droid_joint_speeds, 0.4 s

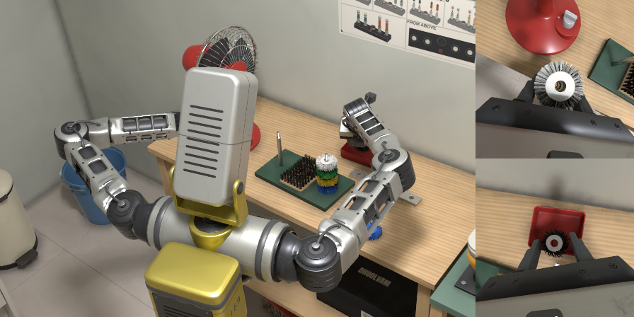R joints 97 18 -105 57 -94 57 34, 681 -126 65, 49 7 -87, 15 -99 0, 56. L joints 112 63 -112 120 71 -67 -119, 481 255 88, 50 -1 -87, -1 -100 0, 56. Torso joints 238. Base. Camera -787 -562 1247, 68 40 -62, 42 -90 -11

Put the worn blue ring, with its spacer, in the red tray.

[-0.16, -0.30, 0.10, -0.68, 0.14, -0.02, -0.42, 0.58, 0.00, 0.00, 0.00, 0.00, 0.00, 0.00, 0.00, 0.58, 0.000, 0.000, 0.000, 0.000]
